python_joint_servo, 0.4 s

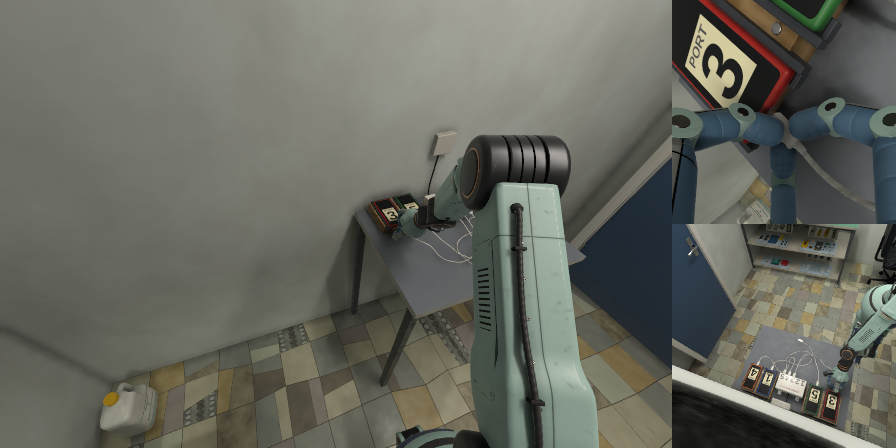R joints 27 44 96 91 19 69, 601 -246 45, 60 1 -80, -80 0 -60, 8, tips 0 -9 129, 12 6 131, -12 6 131. Torso joints 279. Base. Camera 49 184 713, 68 -23 -70, -32 -95 0
arm.servo_j([0.478, 0.766, 1.671, 1.592, 0.333, 1.197])
arm.gripper.move(0.008)
arm.move_thumb(0.000, -0.009, 0.129)
arm.move_index(0.012, 0.006, 0.131)
arm.move_middle(-0.012, 0.006, 0.131)
torso.move(0.279)
base.move(0.000, 0.000, 0.000)

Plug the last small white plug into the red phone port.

arm.servo_j([0.475, 0.772, 1.655, 1.565, 0.331, 1.226])
arm.gripper.move(0.000)
arm.move_thumb(0.000, -0.010, 0.131)
arm.move_index(0.000, 0.004, 0.123)
arm.move_middle(-0.001, 0.003, 0.124)
